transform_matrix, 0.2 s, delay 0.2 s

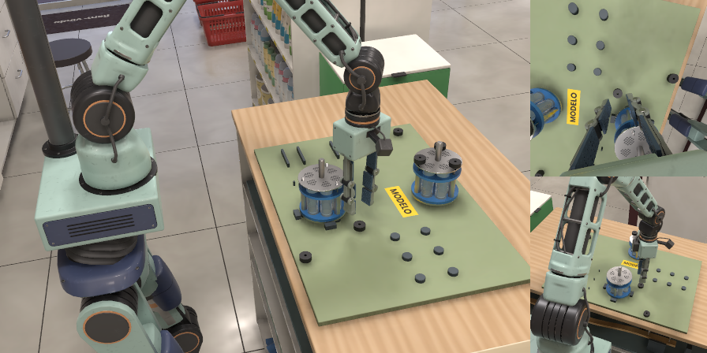R 487 -91 90, -1 1 -100, -91 -42 1, 37. Base. Camera 148 -1032 832, 13 82 -56, 98 -20 -7
matrix: 0.416 -0.909 -0.013 0.487 -0.909 -0.416 0.005 -0.091 -0.010 0.010 -1.000 0.090; gripper: 0.037
base: 0.000 0.000 0.000

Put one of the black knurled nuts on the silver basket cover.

matrix: 0.409 -0.912 -0.002 0.489 -0.912 -0.409 0.001 -0.093 -0.002 0.002 -1.000 0.064; gripper: 0.040
